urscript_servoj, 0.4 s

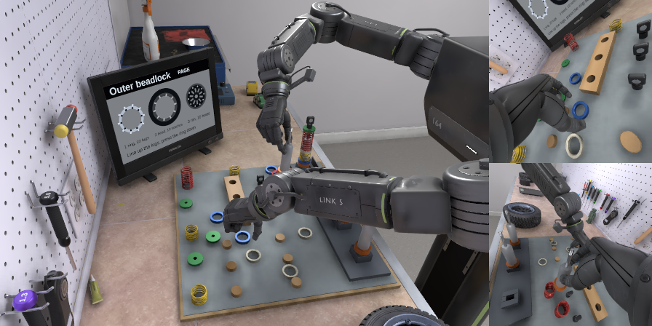R joints 102 48 -105 103 122 -44 -1, 488 -78 175, -32 27 -91, 64 77 0, 9, tips 13 23 104, 13 53 105, 6 37 53, -8 36 47, -18 35 43. L joints 93 25 -116 81 85 -29 24, 606 37 40, -3 -7 -100, -77 63 -2, 33, tips 13 -8 105, 13 -70 105, 6 -37 62, -9 -34 56, -18 -32 50. Torso joints 767. Base. Camera 717 581 601, -16 -81 -57, -98 18 3
servoj([1.7866, 0.8428, -1.8406, 1.8035, 2.1227, -0.7729, -0.0119]) # right
rq_move(226) # right
set_thumb([0.013, 0.023, 0.104]) # right
set_index([0.013, 0.053, 0.105]) # right
set_middle([0.006, 0.037, 0.053]) # right
set_ring([-0.008, 0.036, 0.047]) # right
set_little([-0.018, 0.035, 0.043]) # right
servoj([1.6259, 0.4423, -2.0269, 1.4136, 1.4920, -0.5000, 0.4177]) # left
rq_move(151) # left
set_thumb([0.013, -0.008, 0.105]) # left
set_index([0.013, -0.070, 0.105]) # left
set_middle([0.006, -0.037, 0.062]) # left
set_ring([-0.009, -0.034, 0.056]) # left
set_little([-0.018, -0.032, 0.050]) # left
set_torso([0.767])
set_base([0.000, 0.000, 0.0000])

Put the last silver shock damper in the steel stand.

servoj([1.9074, 0.9693, -1.9924, 2.2328, 1.8497, -0.6021, 0.3507]) # right
rq_move(255) # right
set_thumb([0.014, 0.037, 0.100]) # right
set_index([0.015, 0.040, 0.100]) # right
set_middle([0.006, 0.037, 0.054]) # right
set_ring([-0.008, 0.037, 0.047]) # right
servoj([1.6272, 0.4418, -2.0259, 1.4125, 1.4933, -0.5021, 0.4168]) # left
set_ring([-0.009, -0.034, 0.055]) # left
set_little([-0.017, -0.032, 0.050]) # left
set_torso([0.766])
